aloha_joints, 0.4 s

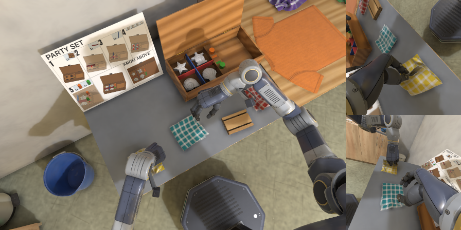R joints 30 60 -50 82 92 -87 -27, 484 -43 152, -23 29 -93, 32 92 21, 29, tips 15 25 124, 23 69 125, 6 69 125, -10 40 66, -21 39 60. L joints 58 66 -78 107 70 -88 -50, 448 220 61, 24 40 -89, -6 92 39, 0, tips 16 -39 126, 23 -51 126, 9 -50 127, -10 -43 56, -22 -42 51. Torso joints 484. Base. Camera 303 173 946, 29 -14 -95, -47 -88 -1
[1.005, 1.157, -1.368, 1.860, 1.230, -1.533, -0.879, 0.00, 0.016, -0.039, 0.126, 0.023, -0.051, 0.126, 0.009, -0.050, 0.127, -0.010, -0.043, 0.056, -0.022, -0.042, 0.051, 0.529, 1.043, -0.868, 1.435, 1.600, -1.524, -0.464, 0.30, 0.015, 0.025, 0.124, 0.023, 0.069, 0.125, 0.006, 0.069, 0.125, -0.010, 0.040, 0.066, -0.021, 0.039, 0.060, 0.484, 0.000, 0.000, 0.000]

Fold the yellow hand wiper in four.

[0.925, 1.153, -1.436, 1.852, 1.139, -1.523, -0.807, 0.00, 0.017, -0.058, 0.119, 0.022, -0.043, 0.123, 0.006, -0.040, 0.121, -0.011, -0.042, 0.056, -0.021, -0.041, 0.052, 0.529, 1.042, -0.868, 1.435, 1.600, -1.523, -0.464, 0.31, 0.015, 0.025, 0.124, 0.023, 0.069, 0.125, 0.006, 0.069, 0.125, -0.010, 0.040, 0.066, -0.021, 0.039, 0.060, 0.484, 0.000, 0.000, 0.000]
